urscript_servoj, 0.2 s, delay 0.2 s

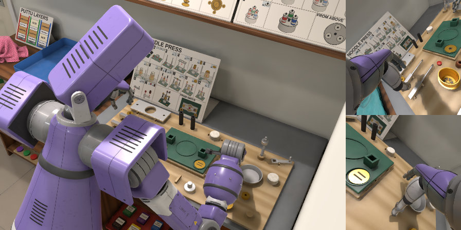R joints 26 34 2 109 35 -75 2, 479 -307 55, 0 0 -100, 99 14 0, 96, tips 16 -12 123, 23 103 125, 6 105 125, -10 40 66. L joints 45 44 -18 123 48 -85 14, 468 197 161, 0 1 -100, -91 42 0, 47, tips 15 -16 124, 24 -78 125, 6 -77 125, -10 -41 66. Torso joints 472. Base. Camera -414 -585 1100, 65 39 -65, 52 -85 1
servoj([0.4567, 0.5887, 0.0268, 1.9057, 0.6102, -1.3113, 0.0314]) # right
rq_move(0) # right
set_thumb([0.016, -0.012, 0.123]) # right
set_index([0.023, 0.103, 0.125]) # right
set_middle([0.006, 0.105, 0.125]) # right
set_ring([-0.010, 0.040, 0.066]) # right
servoj([0.7882, 0.7673, -0.3223, 2.1404, 0.8415, -1.4855, 0.2422]) # left
rq_move(131) # left
set_thumb([0.015, -0.016, 0.124]) # left
set_index([0.024, -0.078, 0.125]) # left
set_middle([0.006, -0.077, 0.125]) # left
set_ring([-0.010, -0.041, 0.066]) # left
set_torso([0.472])
set_base([0.000, 0.000, 0.0000])

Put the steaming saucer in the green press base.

servoj([0.5416, 0.6601, 0.0730, 1.6950, 0.7519, -1.2487, -0.1186]) # right
set_thumb([0.015, -0.012, 0.123]) # right
set_index([0.023, 0.105, 0.125]) # right
set_ring([-0.010, 0.041, 0.065]) # right
servoj([0.7871, 0.7682, -0.3212, 2.1405, 0.8423, -1.4847, 0.2417]) # left
rq_move(129) # left
set_index([0.024, -0.077, 0.126]) # left
set_middle([0.006, -0.078, 0.125]) # left
